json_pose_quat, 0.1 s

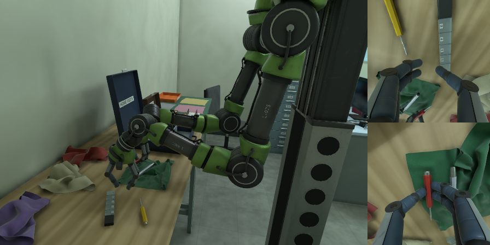R 571 -66 855, 0 0 -100, -94 35 0, 9, tips 0 -13 145, 12 13 147, -12 12 147. L 536 186 887, 1 -2 -100, 97 22 0, 27, tips 0 22 145, 12 -21 146, -12 -22 146. Base. Camera 219 847 1356, 15 -94 -31, -98 -18 5
{"right": {"position": [0.571, -0.066, 0.855], "rotation": [0.000, -0.571, 0.821, -0.001], "gripper": 0.009, "thumb": [0.000, -0.013, 0.145], "index": [0.012, 0.013, 0.147], "middle": [-0.012, 0.012, 0.147]}, "left": {"position": [0.536, 0.186, 0.887], "rotation": [0.010, 0.623, 0.782, -0.005], "gripper": 0.027, "thumb": [0.000, 0.022, 0.145], "index": [0.012, -0.021, 0.146], "middle": [-0.012, -0.022, 0.146]}, "base": [0.000, 0.000, 0.000]}

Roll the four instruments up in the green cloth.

{"right": {"position": [0.596, -0.072, 0.865], "rotation": [0.007, -0.596, 0.803, -0.012], "gripper": 0.000, "thumb": [0.000, 0.000, 0.140], "index": [0.012, 0.002, 0.143], "middle": [-0.012, 0.001, 0.143]}, "left": {"position": [0.535, 0.161, 0.886], "rotation": [0.012, 0.657, 0.754, -0.010], "gripper": 0.024, "thumb": [0.000, 0.023, 0.146], "index": [0.012, -0.022, 0.146], "middle": [-0.012, -0.022, 0.147]}}
